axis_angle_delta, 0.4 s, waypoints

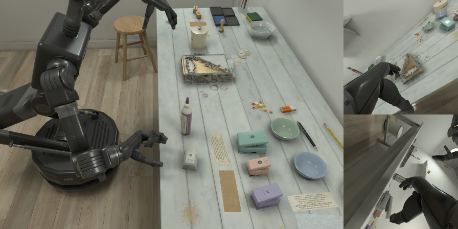R 528 -532 805, 97 -16 -21, 16 99 0, 80, tips 15 -1 125, 24 94 126, 7 94 125, -10 41 66, -21 39 60. L 536 -51 989, 0 0 -100, -100 0 0, 96, tips 15 12 123, 21 -106 124, 4 -106 125, -13 -107 122, -28 -104 102. Camera 537 -1036 1503, 4 69 -72, 100 -5 0

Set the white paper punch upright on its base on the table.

right position: -3.8 0.7 1.5; rotation: -0.29 0.95 0.07 1.0; gripper: 8.0; thumb: 0.1 -0.1 0.0; index: 0.0 0.0 0.0; middle: 0.0 0.0 0.0; ring: 0.0 0.0 0.0; little: 0.0 0.0 0.0
left position: 0.1 0.0 0.0; rotation: 0.01 -1.00 -0.06 0.2
